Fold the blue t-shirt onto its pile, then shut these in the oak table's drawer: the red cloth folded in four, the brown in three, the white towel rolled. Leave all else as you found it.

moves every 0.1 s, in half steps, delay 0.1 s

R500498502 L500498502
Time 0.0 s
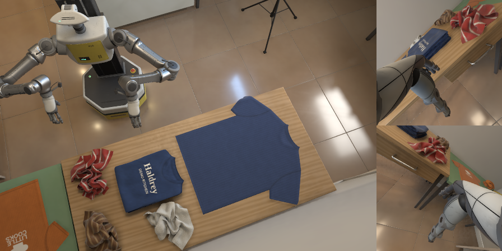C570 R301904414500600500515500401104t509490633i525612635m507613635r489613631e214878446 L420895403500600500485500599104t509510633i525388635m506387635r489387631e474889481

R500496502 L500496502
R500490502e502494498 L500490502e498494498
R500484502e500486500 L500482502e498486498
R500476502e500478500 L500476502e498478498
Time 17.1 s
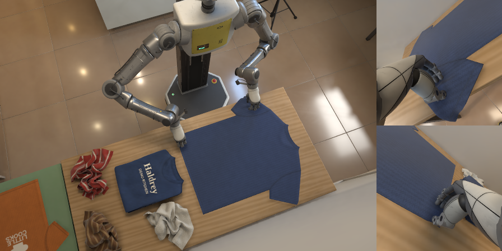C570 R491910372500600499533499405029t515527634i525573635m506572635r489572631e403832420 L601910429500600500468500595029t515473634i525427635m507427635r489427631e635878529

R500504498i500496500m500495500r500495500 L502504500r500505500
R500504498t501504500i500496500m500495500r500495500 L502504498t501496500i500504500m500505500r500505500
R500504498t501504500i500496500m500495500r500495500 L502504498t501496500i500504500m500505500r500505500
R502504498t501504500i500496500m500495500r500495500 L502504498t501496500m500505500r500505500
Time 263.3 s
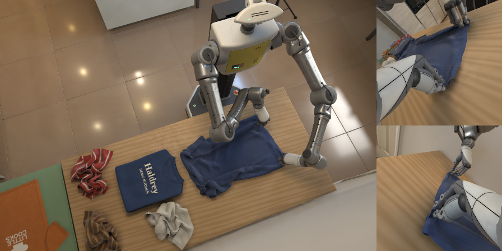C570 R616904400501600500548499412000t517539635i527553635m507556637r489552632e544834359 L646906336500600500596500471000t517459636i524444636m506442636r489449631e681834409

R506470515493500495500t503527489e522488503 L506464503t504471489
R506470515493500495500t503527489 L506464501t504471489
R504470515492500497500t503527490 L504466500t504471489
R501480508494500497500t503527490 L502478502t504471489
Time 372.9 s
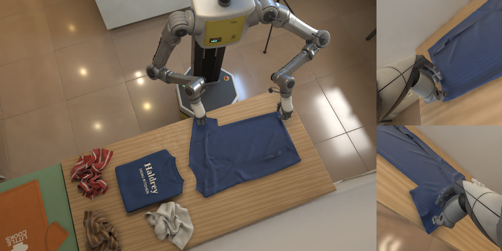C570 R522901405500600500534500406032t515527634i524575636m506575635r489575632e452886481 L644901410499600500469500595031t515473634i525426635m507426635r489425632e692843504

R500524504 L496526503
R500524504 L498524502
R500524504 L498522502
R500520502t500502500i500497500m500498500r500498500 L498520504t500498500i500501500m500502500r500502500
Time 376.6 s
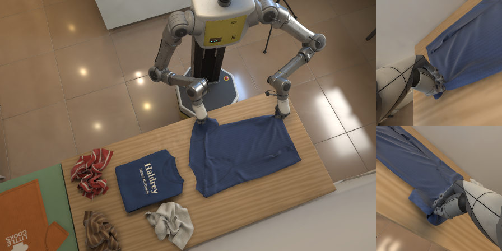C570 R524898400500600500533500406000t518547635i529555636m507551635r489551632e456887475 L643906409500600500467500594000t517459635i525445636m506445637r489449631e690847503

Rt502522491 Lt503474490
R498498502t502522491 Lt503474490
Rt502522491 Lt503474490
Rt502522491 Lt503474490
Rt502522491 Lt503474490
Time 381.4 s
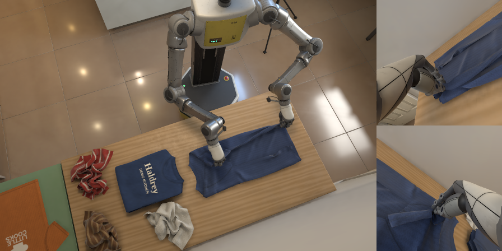C570 R546889331508597478532477408000t518548634i529555636m507551635r489551632e481871432 L647901391508597477468524592000t517459635i526444636m506445637r489449631e686851499

R498500502t502521491 Lt503474490
Rt502521491 Lt503474490
Rt502521491 Lt503474490
Rt502521491 Lt503474490
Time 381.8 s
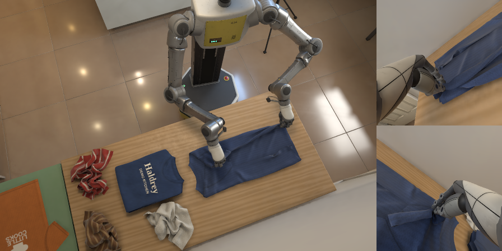C570 R546889331508597477532476408000t518548634i529555636m507551635r489551632e482871432 L647901391508597477468524592000t517459635i526444636m506445637r489449631e686852499

Rt502521491 Lt503474490
Rt502521491 Lt503474490
Rt502521491 Lt503474490
Rt502521491 Lt503474490
R500500498t502521491 Lt503474490
R504514482498500500500t502521491 L500502496496500500500t503474490
R510526467496500498500t502521491 L503508490492500497500t503474490
R513534461496500498500t502521491 L504512486492500497500t503474490
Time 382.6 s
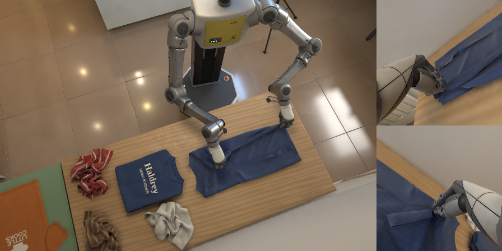C570 R547892328508597477532475408000t518548634i529555636m507551635r489551632e483871431 L647902390508597475469526591000t517459635i526444636m506445637r489449631e686852499

R513534461494500497500t502521491 L501510488490500497500t503474490
R510534469492500497500t502521491 L503510490490500497500t503474489
R507532477490500497500t502521491 L501512492490500497500t503474489e490512499
R505532478490500497500t502521491 L501512494490500497500t503474490
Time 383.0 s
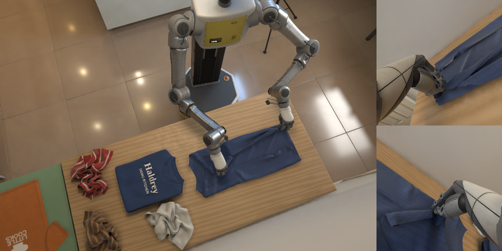C570 R550900320510596473531471409000t518548634i529555636m507551635r489551632e488869429 L649904387511595469469533589000t517459635i526444636m506445637r489449631e683856500

R504530480490500497500t502521491i492485494 L501512494492500497500t503475490
R503518490t501512494i494491496m500501499r500505500 L500508496t502483493i498506497m500504497r500495501
R500506498496500500500t499496499i496503499m500509501r500515501 L500502500498500500500t500498497i499495499m500493498r500489501
Rt498486500i499512499m500513501r500517500 L498498502498500500500t499508499i500486501m500490498r500485501
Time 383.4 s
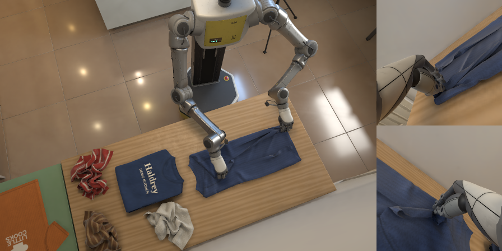C570 R552905316511594468531466411000t518548634i527558636m507553634r489556632e492870430 L649907386512593465470537588000t517458634i525443635m507443636r489444632e682858501

Rt497482500i499515500m501517502r500513500 Lt498511500i500486500m500487499r500490499
Rt497484500i499512499m500512500r500507499 Lt498512501i500490500r500492499
Rt499493500i499504500 Lt499505500i500497499r500495499
Rt500499501m499502500 Lt500501500r500496500
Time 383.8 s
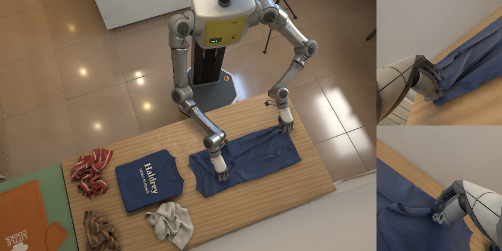C570 R552905316511594468531466411023t515531634i525571635m507569635r489570631e492870430 L649907386512593465470537588022t515469634i525430635m507430635r489433631e682858501

Li500501500
Rt500501500
Lm500501500
hold
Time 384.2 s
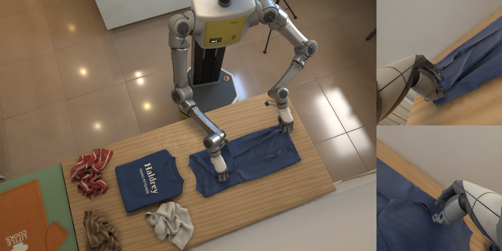C570 R552905316511594468531466411023t515531634i524570636m506570636r489570631e492870430 L649907386512593465470537588022t515469634i525430635m507430635r489430631e682858501

R498496500 L500498498
R504496486 L502498486
R509498473 L505496472
R512500469 L508498465
R514498469 L506498464
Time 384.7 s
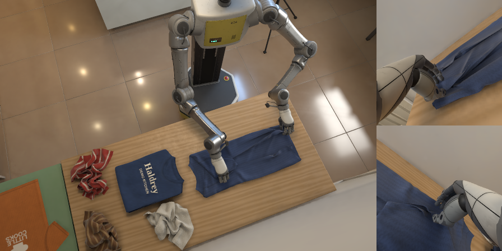C570 R553905313511594468531466411023t515531634i524570636m506570636r489570631e495867427 L650907382512593465470537588022t515469634i525430635m507431635r489430631e681858498

R512496469 L506496464
R512496469 L506496466
R511498471 L506496466e492496467
R512498469 L506498464e492494465
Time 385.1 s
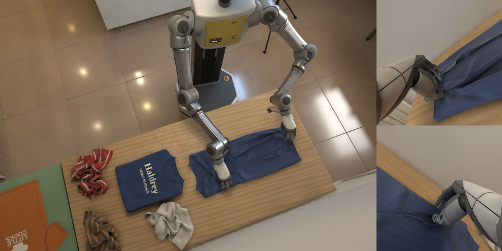C570 R556905305511594468531466411023t515531634i524570636m506570636r489570631e502861422 L652907374512593465470537588022t515469634i525430635m507431635r489430631e679858492

R512498469 L508498465
R511496473 L506498468
R504496484 L502496482
L498496496
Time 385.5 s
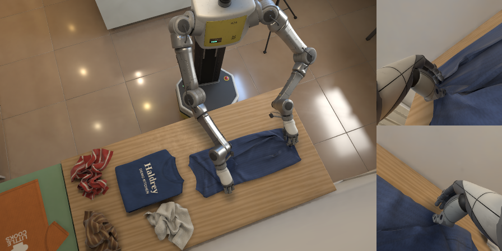C570 R559906298511594468531466411023t515531634i524570636m506570636r489570631e511851416 L654907366512593465470537588022t515469634i525430635m507431635r489430631e677857486

L498496502
hold
hold
hold
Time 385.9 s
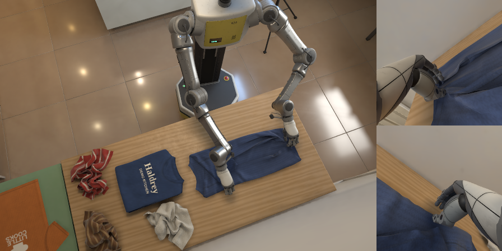C570 R559906297511594468531466411023t515531634i524570636m506570636r489570631e513850416 L654907365512593465470537588022t515469634i525430635m507431635r489430631e677857485

R497496506
R497494508
hold
hold
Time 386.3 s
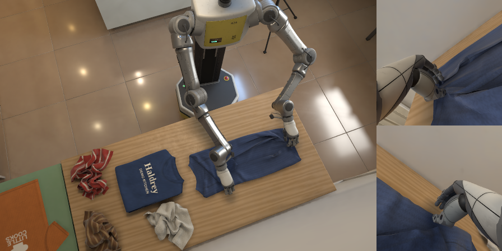C570 R559905298511594468531466411023t515531634i524570636m506570636r489570631e512851416 L654907365512593465470537588022t515469634i525430635m507431635r489430631e677857486

hold
R496474502504496500500t499497500i500503500m500504500r500504500 L500478496506504501500t499503500i500496500m500496500r500496500
R494452499510490503500i500504500 L501456492512510503500
R494444497512488503500 L501446492516512504500
R492446501512488503500 L503448494516512504500
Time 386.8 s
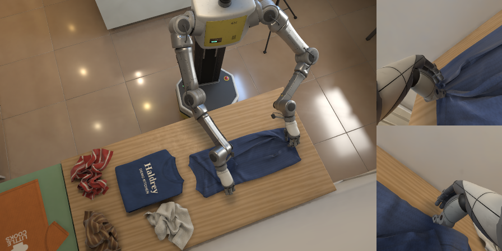C570 R559901297511595471534469411027t515529634i524572636m506573636r489573631e509849414 L654903364510594468472533590027t515471634i525428635m507428635r489427631e680853484

R478448516509482505500 L505448493516518502500t500501500e532426472
R462452532507476507500e425496489 L507450493514526500500
R453456539507474507500e419494490 L507448493514530498500
R451456538509474505500e429488491 L507448495514530498500
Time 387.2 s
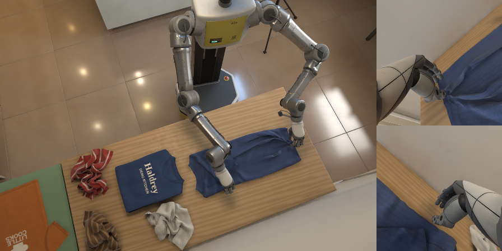C570 R555890300510597479547477415030t515528634i525574636m506574636r489574631e498847411 L656893363505597478485522596029t515472634i525426635m507427635r489426631e687837479

R453456539509474505500 L509450493514528500500
R455454537509474507500 L509450493512528499500
R455456537509474507500 L509450493512530499500
R453456537511474505500 L509450493514530498500
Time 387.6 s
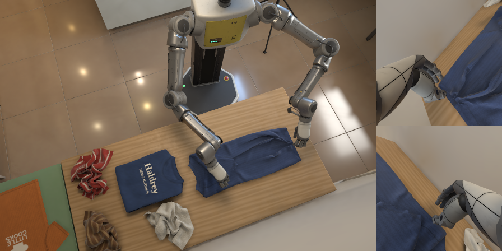C570 R545881308508599485564484425030t515528634i525574636m506574636r489574631e482845410 L657883361503599487507512599029t515472634i525426635m507427635r489426631e691820474

R453456537511474505500 L509450493514528498500
R453454537509474505500 L507450493514528498500
R453454537509474507500 L507450493514528498500
R455456537509474507500 L505450493514528500500
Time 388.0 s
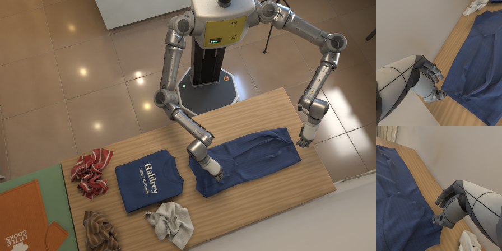C570 R536871316505600493578491438030t515528634i524574636m506574636r489574631e470839409 L660873360503600497530502596029t515472634i525426635m507427635r489426631e691805469

R456456535509474505500 L505452495514528500500
R458458533509476505500 L505456495512526497500
R473472521505486505500 L502470498508516499500
hold
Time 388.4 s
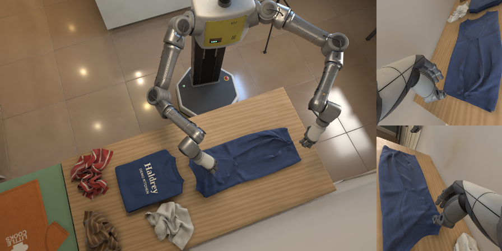C570 R526862324501600499589499454030t515528634i524574636m506574636r489574631e462833409 L661863358504600506549493587029t515472634i525426635m507427635r489426631e688798463

R500496502502498500500 L500498502500502500500
R500498502
hold
hold
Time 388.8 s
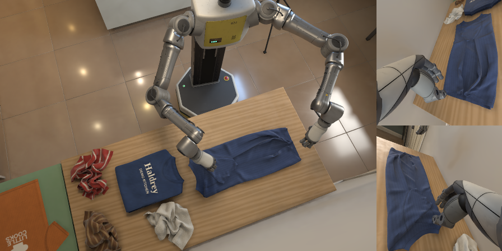C570 R525861325500600500590500457030t515528634i524574636m506574636r489574631e462832408 L662862358504600507552492585029t515472634i525426635m507427635r489426631e687798462

hold
L500496504
hold
R500498502
hold
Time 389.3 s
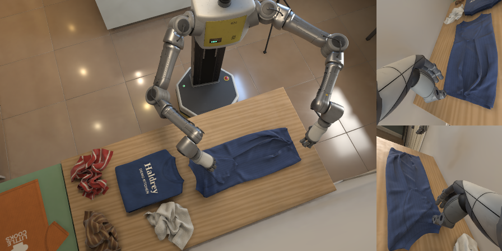C570 R525861325500600500590500457030t515528634i524574636m506574636r489574631e462832409 L662861358504600507551492585029t515472634i525426635m507427635r489426631e688797462

hold
R498498502
B505503500
B515509500
B525516500
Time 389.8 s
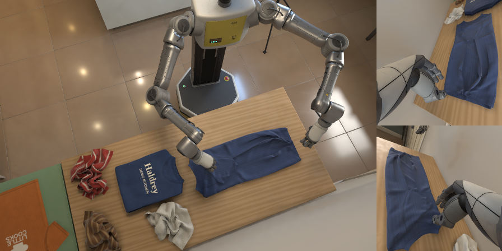C570 R526861324500600500590500457030t515528634i525574636m506574636r489574631e462832408 L662860358504600507551492585029t515472634i525426635m507427635r489426631e688797461

B533521500
B539524500
B541525500
B540525500
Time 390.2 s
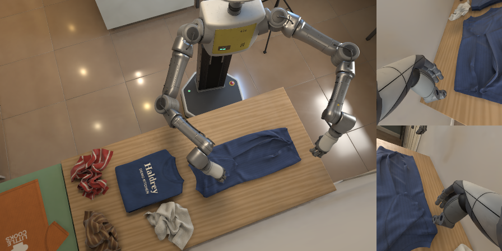C570 R539862310500600500590500457030t515528634i525574636m506574636r489574631e474832396 L675862343504600508551491585029t515472634i525426635m507427635r489426631e699798449

B537523500
L495494507 B531519500
B522513500
B513508501
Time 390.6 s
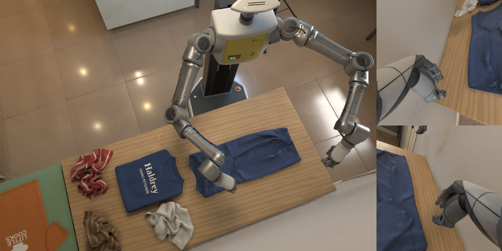C570 R551862297500600500590500457030t515528634i525574636m506574636r489574631e486832382 L687862331504600508551492585029t515472634i525426635m507427635r489426631e712797436

hold
hold
hold
hold
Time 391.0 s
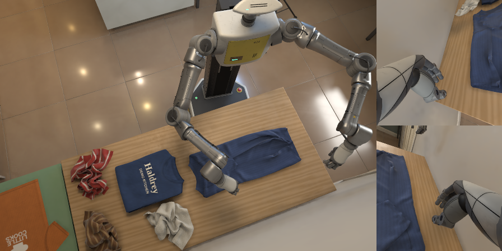C570 R552861296500600500590500457030t515528634i524574636m506574636r489574631e488832379 L689861330504600507551492585029t515472634i525426635m507427635r489426631e715797433

hold
hold
hold
hold
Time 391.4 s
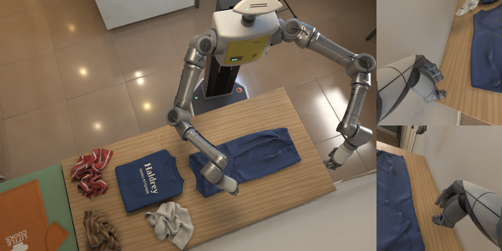C570 R553862295500600500590500457030t515528634i524574636m506574636r489574631e489832379 L689862329504600508551491585029t515472634i525426635m507427635r489426631e715798433

hold
hold
R500502514500496500500t500499500m500501500r500501500 L474514519496494502500t500497500i500503500m500503500r500503500
R501502528500492500500 L447528538490490503500t501494499m500501500
